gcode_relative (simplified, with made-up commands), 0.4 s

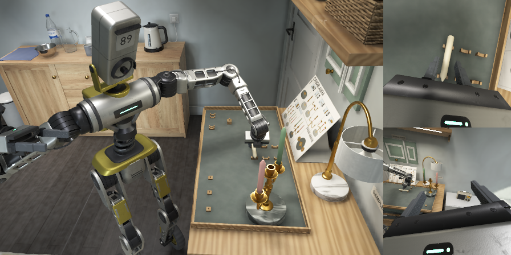R 260 -298 521, 69 72 -7, 69 -63 36, 110. L 312 523 70, -35 36 -87, 72 70 -1, 38. Base. Camera 991 -391 983, -64 50 -58, 64 76 -6

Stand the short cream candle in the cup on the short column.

T2 G91 G1 X-0.9 Y1.1 Z-3.6
